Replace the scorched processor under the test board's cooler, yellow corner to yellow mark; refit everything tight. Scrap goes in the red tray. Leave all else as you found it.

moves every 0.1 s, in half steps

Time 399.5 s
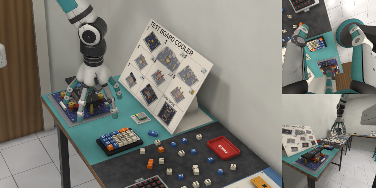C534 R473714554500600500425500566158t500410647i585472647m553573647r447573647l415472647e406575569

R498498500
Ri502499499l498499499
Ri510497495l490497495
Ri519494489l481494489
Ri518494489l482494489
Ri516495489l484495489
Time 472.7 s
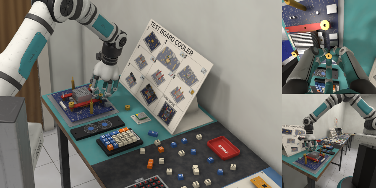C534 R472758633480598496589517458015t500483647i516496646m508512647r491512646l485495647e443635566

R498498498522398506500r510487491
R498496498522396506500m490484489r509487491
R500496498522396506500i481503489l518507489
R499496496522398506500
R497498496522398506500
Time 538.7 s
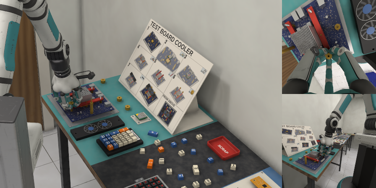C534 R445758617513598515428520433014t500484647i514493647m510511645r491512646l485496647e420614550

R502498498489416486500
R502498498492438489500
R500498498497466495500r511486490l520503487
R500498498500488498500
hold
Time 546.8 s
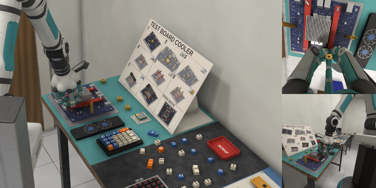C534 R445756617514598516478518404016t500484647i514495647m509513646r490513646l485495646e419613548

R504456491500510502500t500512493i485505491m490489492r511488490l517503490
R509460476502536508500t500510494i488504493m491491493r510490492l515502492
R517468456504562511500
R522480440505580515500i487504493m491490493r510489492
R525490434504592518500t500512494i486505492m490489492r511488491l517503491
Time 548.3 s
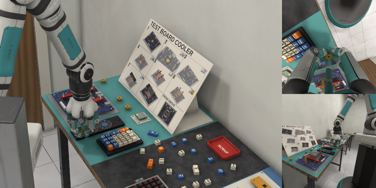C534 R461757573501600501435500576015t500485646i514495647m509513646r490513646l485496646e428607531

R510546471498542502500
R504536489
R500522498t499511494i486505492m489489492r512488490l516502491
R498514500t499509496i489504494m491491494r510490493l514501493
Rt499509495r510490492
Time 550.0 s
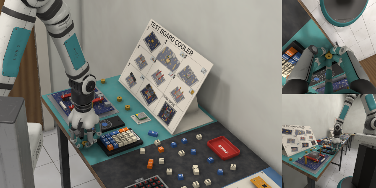C534 R462766569500600500450500587022t500481647i517494647m511516647r488515646l482494646e434611537

R500488500i503499500m501502500r499502500l498499500
R500476498
R500462498
R500454498
R500460498
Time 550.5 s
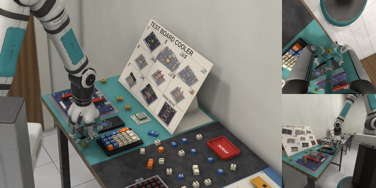C534 R462759569500600500450500587029t500478646i521493647m513518647r487518646l479493646e429608531

R500472498
R500486500
hold
hold
hold
hold
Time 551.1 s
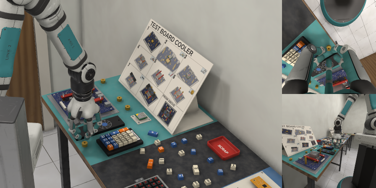C534 R462755569500600500450500587029t500478646i521493647m513518647r487518646l479493646e427606529

hold
hold
R502500500
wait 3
Rt500497501i504499502m502502501r498502501l495498502
Rt500481506i525492506m512515506r489516506l480493506
Rt500457506i560481501m526535506r475534506l445482503
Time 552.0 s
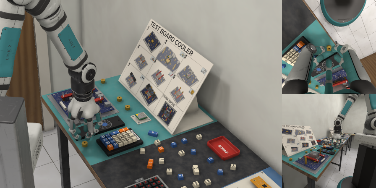C534 R462756569500600500450500587038t500472649i528491650m516522649r484522648l473491649e427606529

Rt500444501i575476488m531542502r467545501l427476491
Rt500453495i567478476m529540495r471540495l438480483
Rt500472493m518525493r482525493l463488482
Ri517494487l483494488
Ri506498494l488496491
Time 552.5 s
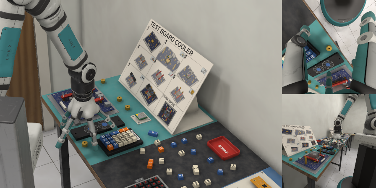C534 R462756569500600500450500587158t500411647i610464632m551571648r448571647l396466636e427606529

hold
Rt500501500l494498495
R499496504t500509500i501500499m498498500r502497500
R500490510t500513500m496495500r504494500
R499488516t500512500m495492500r506492500
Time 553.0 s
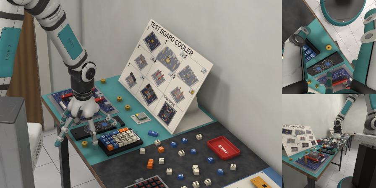C534 R462755570500600500450500587153t500418647i612464629m550570647r450569647l388463629e427606529

R499486523t500508500m494492500r506492500
R498484529t500506500m494492500r506492500
R499480537t500504500m494492500r506492500
R501480545t500504500m494492500r507491500
R498480551t500505500m494492500r507491500
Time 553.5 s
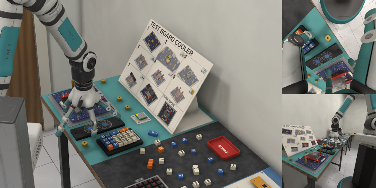C534 R462750579500600500450500587125t500429647i612464629m541557647r459556647l387463629e425606530

R499480553t500506500m494492500r507491500
R499478555t500507500m494491500r506491500
R500480557t500507500m494491500r507491500
R498482560t500508500m494491500r507491500
R498484560t500508500m493491500r507490500
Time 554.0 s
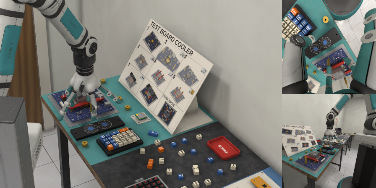C534 R461745595500600500450500587096t500439647i612464629m532544647r469543647l387463629e425608536

R500484559t500508500m493491500r507490500
R500484559t500508500m493491500r507490500
R498486560t500509500m493490500r507490500
R498488560t500510500m493490500r507491500
R500490559t500511500m493490500r507491500
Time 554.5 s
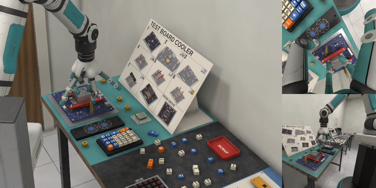C534 R461742611500600500450500587064t500453647i612464629m522531647r479529647l387463629e426612544

R498490560t500511499m493490499r507490499
R498490560t500511499m493490499r507490499
R498494560t500511500m496495500r503495500
R500496559t500511500m497496500r503496500
R500500561t500511501m497496500
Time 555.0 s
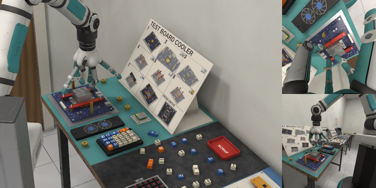C534 R461740628500600500450500587035t500470646i612464629m514520647r487518647l387463629e428617553

R498500560t500506500m499498499r501499499
R498506558t500507496i500500501m494492496r505493496l502501502
R499514555t500502500m499499500r500499500l500501500
R500520551t500501500m500501500
R499522543t500508497i497501503m496495497r503495497l502501502
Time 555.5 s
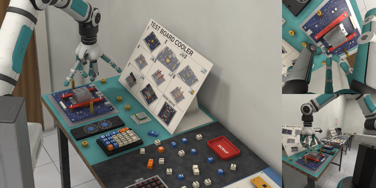C534 R460743642500600500450500587022t500479645i613463629m510514646r490514645l388464630e429626563

R498526531t500519489i495502504m490486491r510487491l506501505
R500530518t500500501i501500499m501501501r499502501l499499499
R500528510t500498502i501500499m501501501r500501501l500499500
R501522504t500490507i503499497m505509505r495509505l496499497
R500516500t500495503
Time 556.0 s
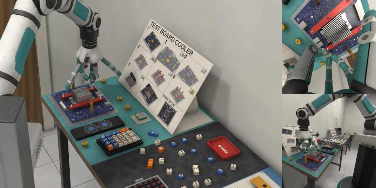C534 R460751649500600500450500587015t500484644i611464630m509512644r491512644l388463630e431632569

R500512498m503504502
R500508498
hold
hold
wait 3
R500500498
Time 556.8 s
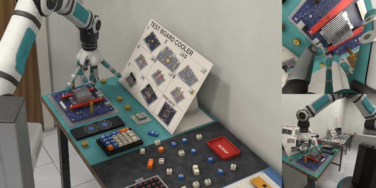C534 R460753649500600500450500587024t500480646i612464629m512516646r488516646l388464630e431633570

R500510498
R498520498500498500500
R500530498
R500534498
R500528498
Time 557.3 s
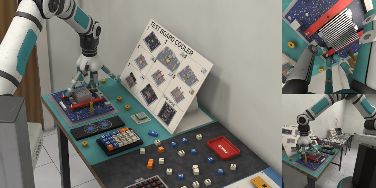C534 R460759649500600500449500586024t500480646i612464629m512516646r488516646l388464630e432636572

R500518498
hold
hold
R500500498
hold
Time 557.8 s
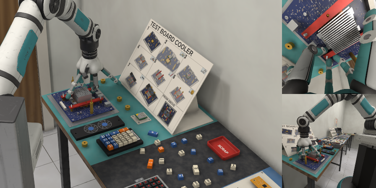C534 R460762649500600500449500586023t500480646i612464629m512516646r488515646l388464630e432637573

Rt500502500m499499500r501500500
Rt500505500m497496500r503497500
hold
Rt500505500m497496500r502496500
Rt500500499m500499500r501498500
Rt500509495i498500502m495493496r504494496l501500500
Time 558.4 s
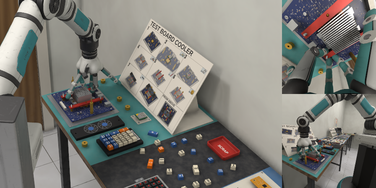C534 R460762649500600500449500586017t500484647i612464629m510513647r491513647l388464630e432637573

Rt500518489i496501504m491487490r509487491l503501503
Rt500524484i494502505m487482486r512483486l506502505
Ri494502505m489483487r511483488l506502505
Ri494502505r509483489l506502505
Ri494502505m492483489l506502505
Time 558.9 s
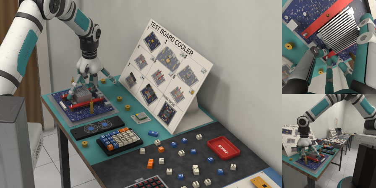C534 R460762649500600500449500586011t500486646i606466635m506512645r494512645l396466637e432637573

Ri494502504r508483489
Ri494502504
Ri494502504
R502488500i493502504m493482488r507483488
R502478500
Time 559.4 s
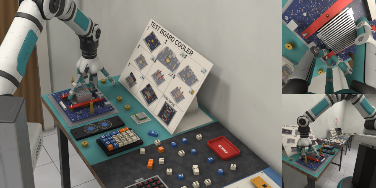C534 R460761649500600500449500586011t500486646i600468639m507512645r494512645l400468640e432637573

R502468498i493502504
R499462496i493502504m493482489r506483489
R501444496
R508428490500502500500
R528428466500508500500
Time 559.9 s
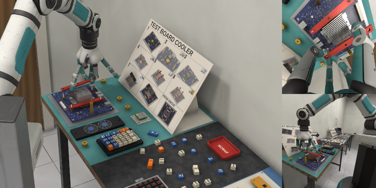C534 R461749649500600500450500586011t500486646i591470644m507512645r494512645l400468640e430631568

R547440441500516500500i498501501m494482488r505482489
R562462426498520500500
R569480418498520500500
R572500416500520500500
R572510414500522500500
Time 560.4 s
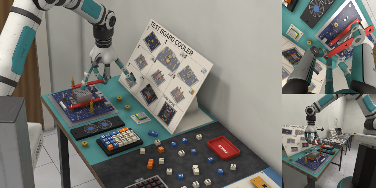C534 R477740630500600500465500594011t500486646i589471645m507511645r493511645l400468640e435622555

R570520416500522500500m495482489r505482490
R567530419498520500500
R563542422498520500500
R559554429500518500500
R544566446500514498500m496481489r504482489
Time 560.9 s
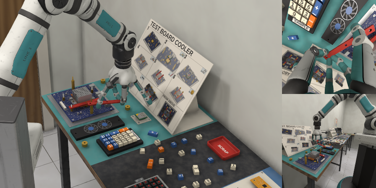C534 R494750609499600500483500599011t500486646i589471645m507511645r493511645l400468640e444622549

R527574464500508498500
R512562481500504498500
R505544493
R500526498
R498516498500500500500
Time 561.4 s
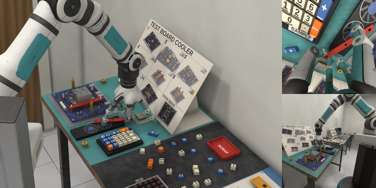C534 R499765604500600500487500599011t500485646i589471645m507511645r493511645l400468640e451628553

hold
Rt500523484m497481490r503482490
hold
hold
Rt500513493m497491495r502491495
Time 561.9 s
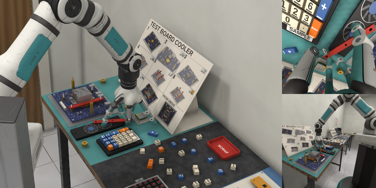C534 R499766604499600499487500599011t500485646i590471645m508511646r493511645l400468640e451629553

Rt500501500m500500499r501500500
Rt500499500m500501500r500501500
Rm501500500r499500500
Rt500500499m501500500r499500500
Rt500500499m501501499r499500499
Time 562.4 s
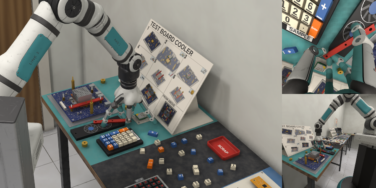C534 R498766605499600499487501599016t500483647i590471645m508513646r493513646l400468640e451629553

Rt500499499i500501500m502502499r498501499
R500496498t500499499i501500500r498502499
R500482498i501500500m501501500
R496464499502502498500i500501500r500501500
R486438501502518500500i507498496m501500501r499501501l496499497
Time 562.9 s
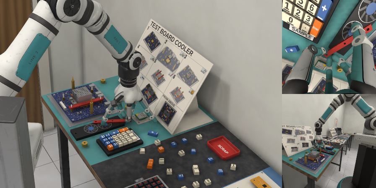C534 R498762605500600500488500599019t500481646i591471645m510514645r491515645l400468640e450627552

R475422505500538500500t500499501i512496493m501501502l493498495
R457426509500564500500i514495491m501501501r498501501
R443442512500582500500i512496491l494498495
R440456515500590500500i510496492m501501500r499501501
R440464515500592500500i508497493r499501501l496499497
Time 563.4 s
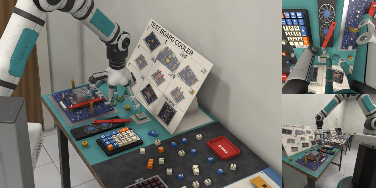C534 R488747607500600500538500593022t500480646i605466635m511515646r489515646l394466635e439617546

R439472513500592500500i505498495l496499497
R439476513500592500500l496499497
R439480513500592502500i502499498l496498496
R439486513500592502500
R441490512500592500500
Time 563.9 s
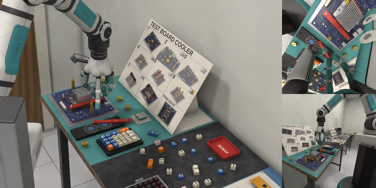C534 R471740611500600500597500525024t500480647i613463629m512516646r489516646l388464630e430613544

R442494514500592500500
R440498515500592500500
R439504513500592500500
R441512512500592500500
R443520512502590502500
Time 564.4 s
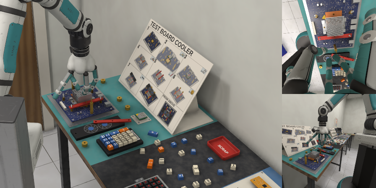C534 R455741616501600499583499443024t500480647i613463629m512516646r489516646l387463629e424612545

R451534510502576502500
R465550507500556500500
R480550504500534500500
R492536500
R499518496
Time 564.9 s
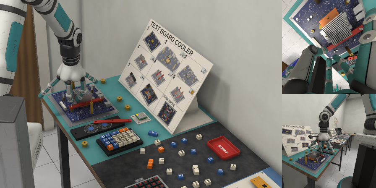C534 R446751618500600500550500414024t500480647i613463629m512516646r489516646l387463629e423615551

hold
R502500498
hold
hold
R500500498
R500510498
